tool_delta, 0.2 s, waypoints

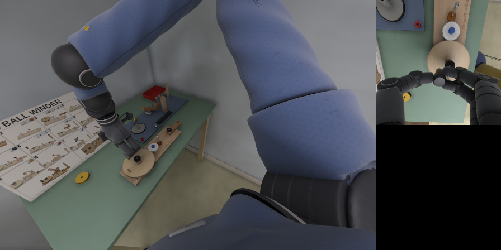R -263 458 305, -1 100 0, 85 1 -53, 14, tips 0 -20 158, 15 17 159, -15 17 159. Base. Camera 577, 0 70 71, 100 0 0

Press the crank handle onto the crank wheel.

R463516496499499498486t500505498i500497499m500496498 B500500500
